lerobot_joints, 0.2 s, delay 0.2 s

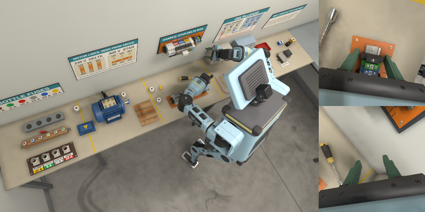R joints 97 52 -72 119 -134 79 13, 571 -232 257, 72 2 -69, 55 -62 56, 53. L joints 92 1 -97 82 -100 67 -24, 406 -122 26, -7 -25 -97, -96 28 0, 61. Torso joints 465. Base. Camera 156 884 1560, 21 -36 -91, -66 -74 14
{"right_j1.pos": 96.8, "right_j2.pos": 52.1, "right_j3.pos": -72.0, "right_j4.pos": 118.6, "right_j5.pos": -133.8, "right_j6.pos": 79.1, "right_j7.pos": 12.7, "right_grip.pos": 48, "left_j1.pos": 92.3, "left_j2.pos": 0.6, "left_j3.pos": -97.1, "left_j4.pos": 82.2, "left_j5.pos": -99.8, "left_j6.pos": 67.2, "left_j7.pos": -24.0, "left_grip.pos": 55, "t1.pos": 464.8, "forward.pos": 0.0, "left.pos": 0.0, "turn_left.pos": 0.0}

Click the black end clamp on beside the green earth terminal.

{"right_j1.pos": 96.7, "right_j2.pos": 52.1, "right_j3.pos": -72.0, "right_j4.pos": 118.6, "right_j5.pos": -133.8, "right_j6.pos": 79.1, "right_j7.pos": 12.7, "right_grip.pos": 48, "left_j1.pos": 95.2, "left_j2.pos": 2.2, "left_j3.pos": -95.0, "left_j4.pos": 85.5, "left_j5.pos": -97.6, "left_j6.pos": 69.9, "left_j7.pos": -22.9, "left_grip.pos": 55, "t1.pos": 464.8, "forward.pos": 0.1, "left.pos": -0.1, "turn_left.pos": 0.0}
